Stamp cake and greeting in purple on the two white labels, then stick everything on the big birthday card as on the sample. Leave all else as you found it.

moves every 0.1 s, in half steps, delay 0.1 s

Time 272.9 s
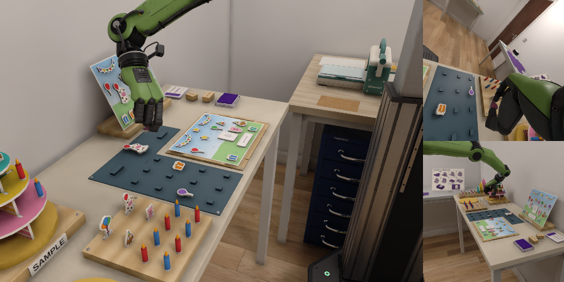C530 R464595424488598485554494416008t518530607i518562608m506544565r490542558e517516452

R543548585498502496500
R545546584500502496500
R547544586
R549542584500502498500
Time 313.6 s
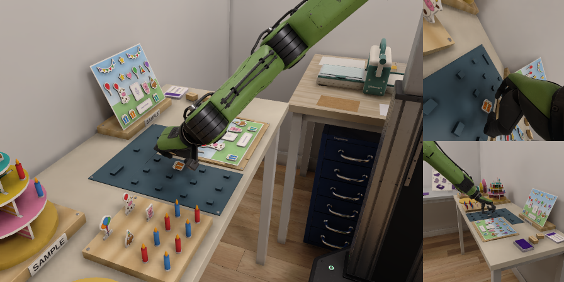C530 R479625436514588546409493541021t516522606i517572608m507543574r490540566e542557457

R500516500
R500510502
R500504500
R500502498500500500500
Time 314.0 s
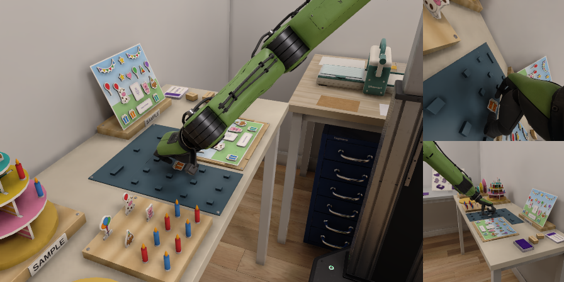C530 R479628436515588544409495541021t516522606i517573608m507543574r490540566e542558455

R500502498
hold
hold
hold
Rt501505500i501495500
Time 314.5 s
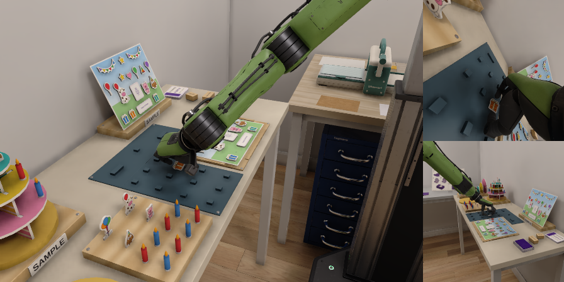C530 R479628436515589544409495541021t516522606i517573608m507543574r490540566e542558454

hold
Ri500495500
Ri500495500
Rt500501500i500495500
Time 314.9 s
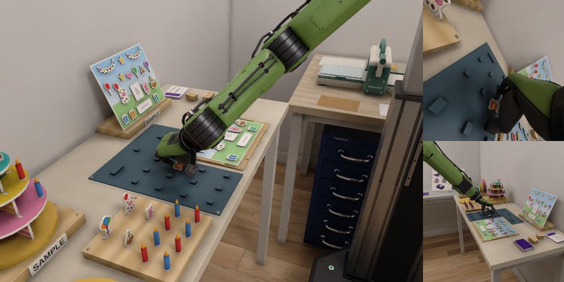C530 R479628436515589544409495541014t517526606i517567608m507543574r490540566e542558454

Rt500502500i501495500
Rt500499500i500499500
R500500500500500500500t500501499i500497498m500500499r500500499
Rt500503499m500500497r500500497
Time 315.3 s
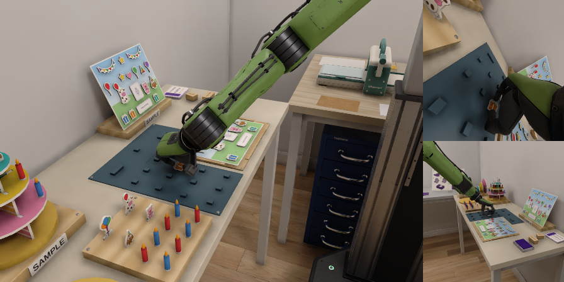C530 R479628436515589544409495541013t517526606i518564608m507543574r490540566e542558454

Rt500504499i501496499
Ri501496499m500500497r500500497
Rm500500497r500500497
Rm500500497r500500497
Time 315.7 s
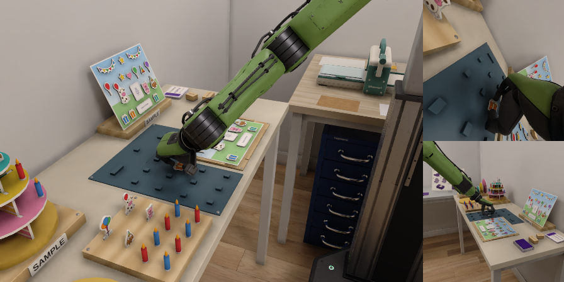C530 R479628436515589544409495541011t517528607i518564608m507543570r490540562e542558454

Rm500500497r500500497
hold
R500496500m500500497r500501498
R500484500e500484500
R500472500e500470500
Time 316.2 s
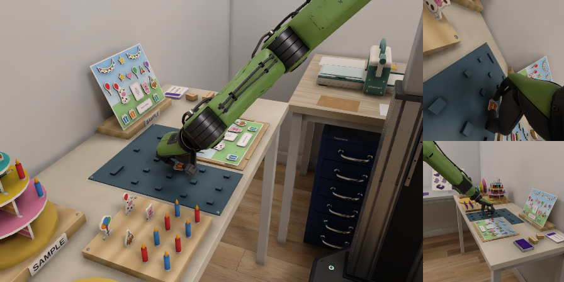C530 R479628436515589544409495541011t517528607i518564608m507543566r490540559e542558455

R502470500m500501499r500501499e502468500
R504482500e502482500
hold
hold
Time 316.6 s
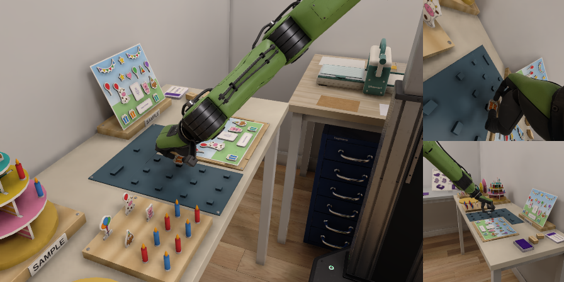C530 R479622436515589544409495541012t517528607i518564608m507544564r490542557e542552454

R504494500500500502500
R514488504499500506500
R524486505499498510500
R533488508497496512500
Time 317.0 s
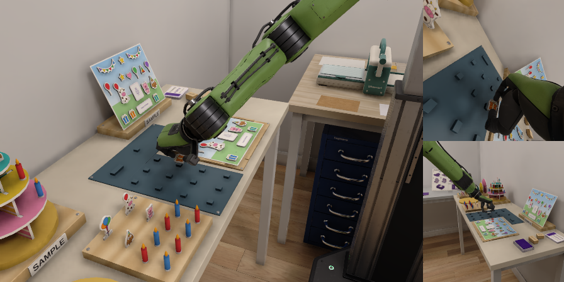C530 R480621436513589544409493541012t517528607i518564608m507544564r490542557e543552457

R554488518492496517500
R575490529486496521500
R592494540478494520500
R597498549472496517500
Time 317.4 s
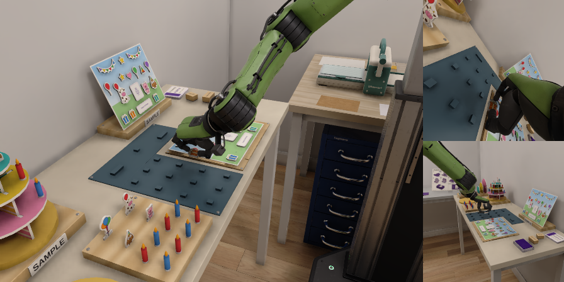C530 R490619439501592539409485539012t517528607i518564608m507544564r490542557e547549472

R594506555469498511500
R584512556470500503500
R567516548474502497500
R548516538481502494500
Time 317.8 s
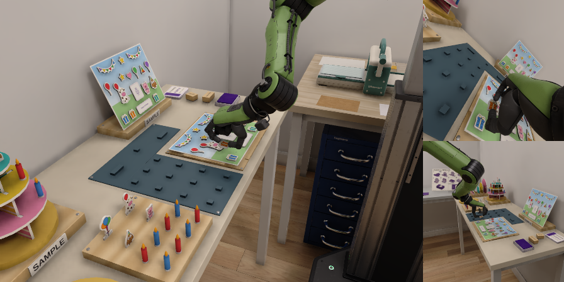C530 R509619450492598518410485540012t517528607i518564608m507544564r490542557e550536492

R528512521489502495500
hold
hold
hold
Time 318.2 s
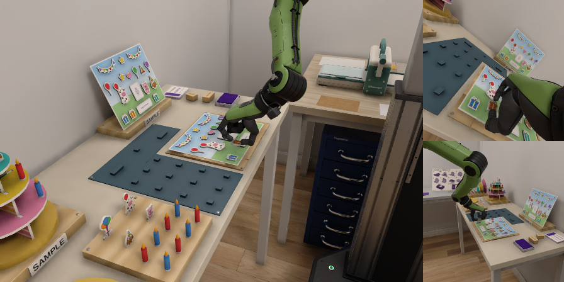C530 R516621454495600508410492542012t517528607i518564608m507544564r490542557e551530497

R500514500504502498500
R498524498506502497500t501503498
R500526498505502494500
R500520498
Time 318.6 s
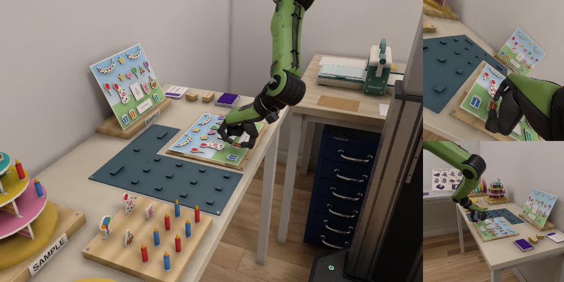C530 R516624454496599511410492543012t517528607i518564608m507544564r490542557e553534496

R500516500500502498500
R500510500
R500506500500500498500
R500504500
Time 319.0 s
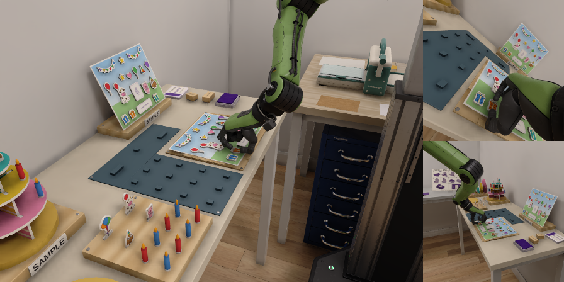C530 R516628454499599512410494544012t517528607i518564608m507544564r490542557e556537495

hold
R500504500
hold
hold
hold
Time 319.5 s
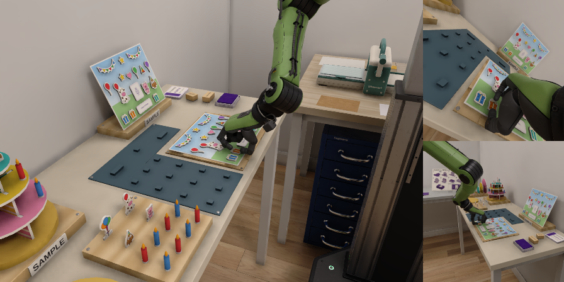C530 R516628454499599512410494544012t517528606i518565608m507544564r490542557e556538495

Rt500501499i500497499
R500502500t500500501i500499500
R502498500t500498500i500501500
R500492502502500500500t500497500i500503500
R496488504504500502500i500504500
R489490507504502504500m500499504r500499504
R478494514508504505500m500499507r500499505
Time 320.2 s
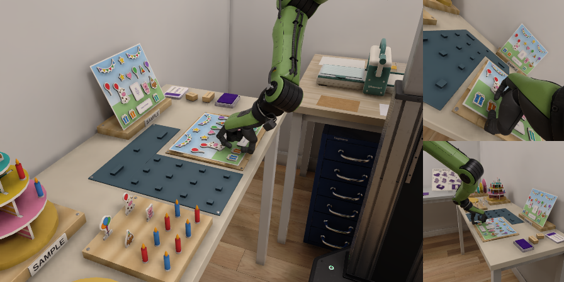C530 R516627455498599513410493544016t517526607i518567608m507544564r490542557e555537495

R472498519509506505500i499500500m500499507r500499506
R480502514i499500500m500500505r500499505
R491506505502502500500m500500503
Rm500501502
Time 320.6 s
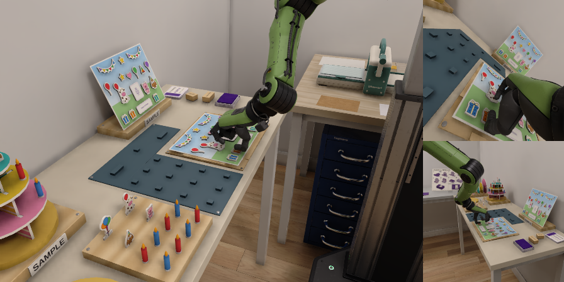C530 R511627458496598518412488546016t517525607i517569608m507543572r490540564e554537494

R500502500r500500501
R502502500
R500504500
R500504500
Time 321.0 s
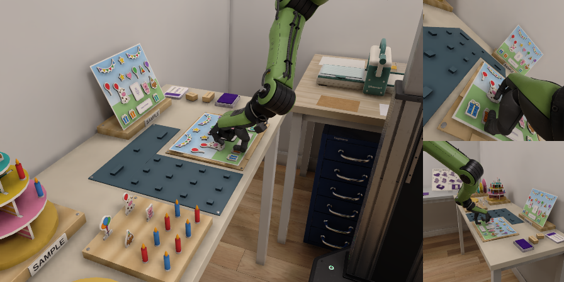C530 R511627458496598518412488546016t517526606i517569608m507544574r490540566e554538494

hold
R498504502500500500500t500498501
R498504502
Rt500497502
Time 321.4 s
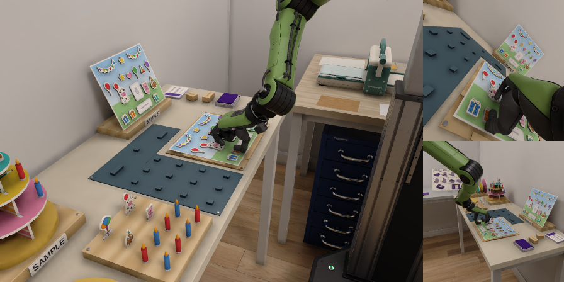C530 R511628458496598518412489546015t517527605i517569608m507544574r490540566e555538494

hold
Rt500496503
Rt500495504
hold
R498494502t500494504
R500486500t500493504
R498480500502498504500t500493504
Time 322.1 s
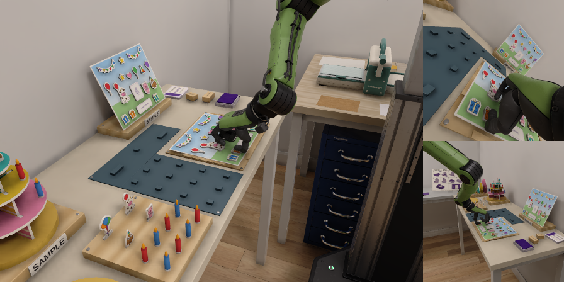C530 R512627458496598517412489546016t517525606i517569608m507544574r490540566e555538494

R498472500502498504500t500498501
R500460500501498508500t500503499
R500448500503496510500t500504498
R500448500503496510500
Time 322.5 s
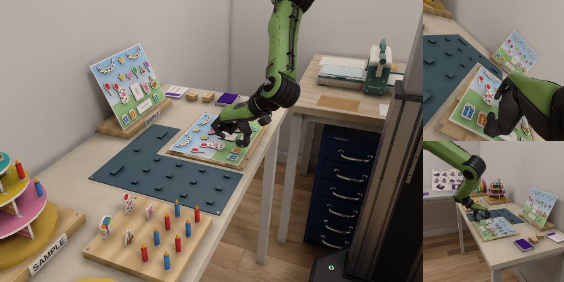C530 R511621458492598518412484545019t517523608i517569608m507544574r490540566e552534495

R502456500501496508500
R502474500
R500492500502500502500
hold
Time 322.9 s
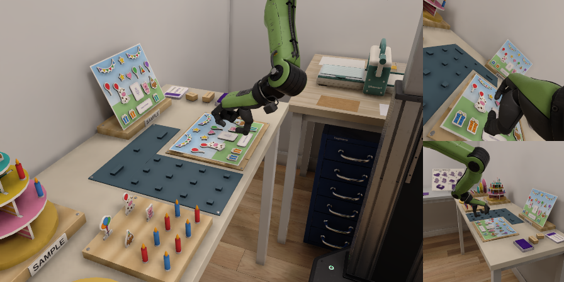C530 R511613458487597519412480542017t517525607i517569608m507544574r490540566e546525496

hold
Ri500501500
Rt512507502i499509505m499500507r500500501
Rt536524500i500531510m498510532r500499515
Rt547542489i502554502m497553551r497525547
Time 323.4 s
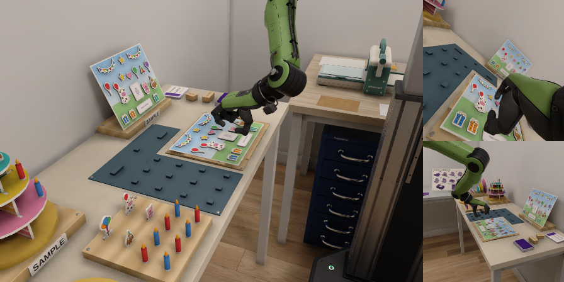C530 R511613458487597519412479543017t520526607i517571609m506544576r490540566e546526496

Rt536555475i508559486m498597527r493576547
Rt507556467i508541480m500596492r493597517
Rt490540474i508518486r496578482
Rt490519486i504504496m501512491r499527486
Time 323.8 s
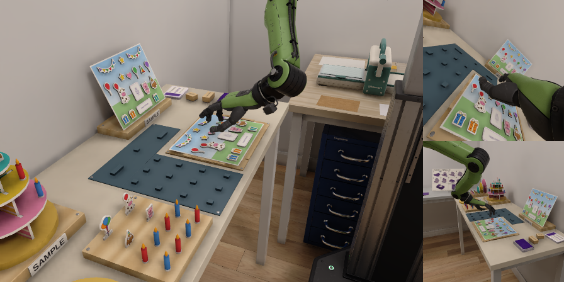C530 R511613458487597519412479543037t571584586i523637603m504634618r484609620e546526496

Rt495501500i498489511m500493506r500506495
Rt497485511i491461526m499453521r501480513
Rt488471515i491429527m500411501r504430511
Rt476459509i495427514m502412467r506407477
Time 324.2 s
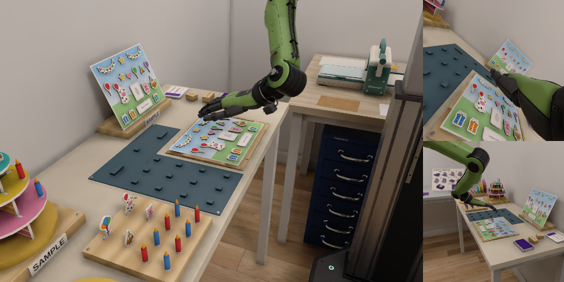C530 R511613458487597519412479543017t559599578i522627612m504634617r483634607e546526496

Rt468458497i500446500m503446453r506430450
Ri501473496r503473454
Rt487486496i500492498
Rt495496497i500495499m500499494r500500494
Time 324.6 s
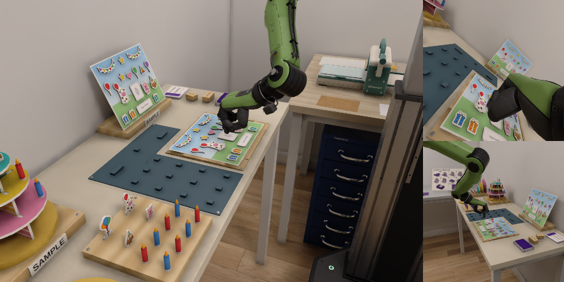C530 R511613458487597519412479543000t528551584i517553626m506544581r490540572e546526496

R500498500t499498499
R500490500t498498499e500488500
R502474500t498498499i500498500e500472500
R502456500i500500501e498458500
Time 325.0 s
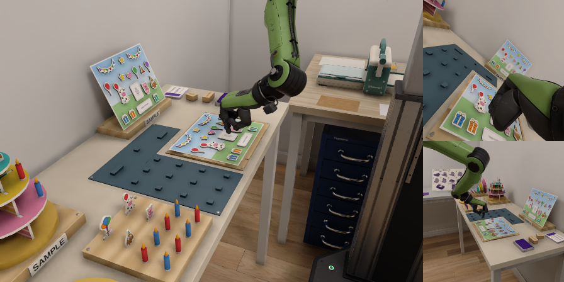C530 R511612458486597519412479543000t523545581i517548624m506543575r490540566e546525496

R500446500e496448500
R498446500e496448500
R498454500e500454500
R500466500e506464501
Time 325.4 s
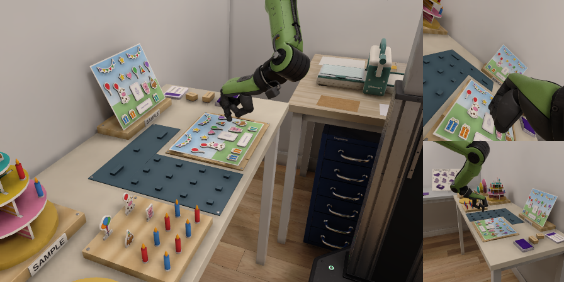C530 R511602458486597519412479542000t521544580i517548624m506543575r490540566e545515496

R500482500e504480500
hold
hold
R506522497499502494500
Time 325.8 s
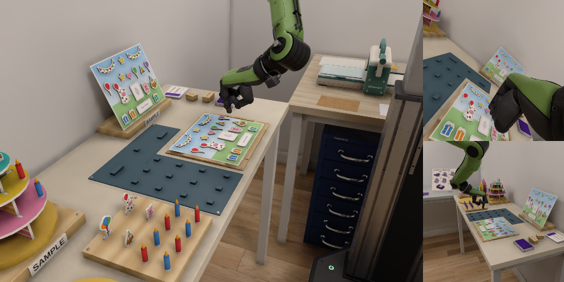C530 R511598458486597519412479543000t521544580i517548624m506543575r490540566e546511496

R513546493495504487500
R519568488494506483500
R522576486494506483500
R520568486496506485500
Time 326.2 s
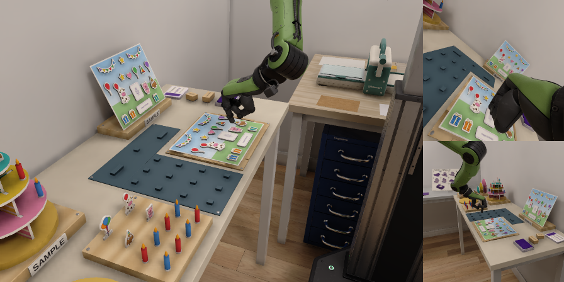C530 R514606456494598517412487545000t521544580i517548624m506543575r490540566e552519495

R515552490495504489500
R509528493497502494500
hold
hold
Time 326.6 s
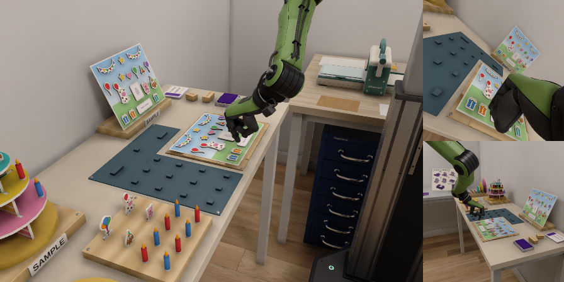C530 R517618454503599514413495548000t521544580i517548624m506543575r490540566e559528492

hold
hold
R498512502500500498500
R498524502
R500524500498502496500
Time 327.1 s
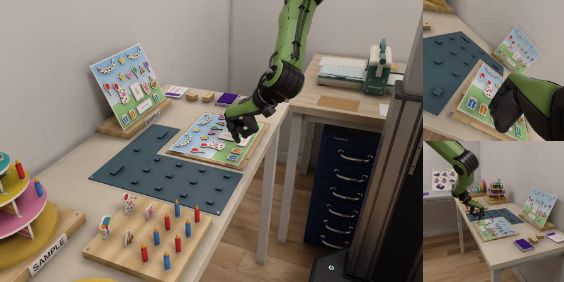C530 R517619454503599514412496548000t521544580i517548624m506543575r490540566e560529492

R500518500
R500512500
R500506500
R500504498
